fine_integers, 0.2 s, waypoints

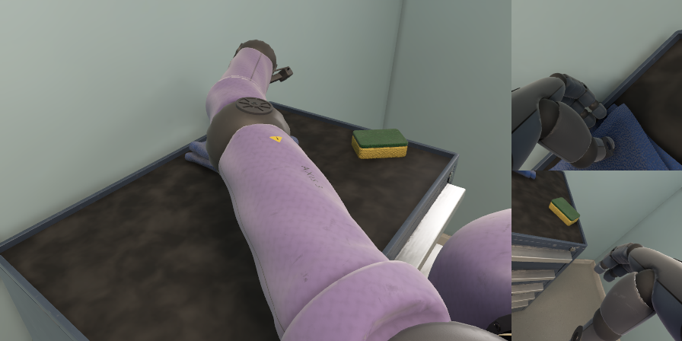R 372 -133 162, 0 0 -100, 100 0 0, 83, tips 17 -11 104, 26 92 107, 7 92 107. L 778 320 33, 10 -3 -99, -82 -58 -6, 24, tips 17 -22 105, 26 -62 106, 7 -62 106. Camera -2 353 407, 84 -8 -53, -11 -99 -2
37192,-13277,16171,-22213,-22199,29,8260,1668,-1083,10422,2632,9176,10657,718,9176,10656,77768,31975,3293,-27678,14392,-1660,2433,1683,-2181,10478,2632,-6174,10595,718,-6175,10596

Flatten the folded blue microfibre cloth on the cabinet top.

37211,-13300,16163,-22217,-22203,16,8260,1666,-1081,10422,2632,9174,10657,718,9174,10657,77791,31925,3295,-27687,14396,-1664,2644,1683,-1881,10578,2632,-6174,10695,718,-6143,10595
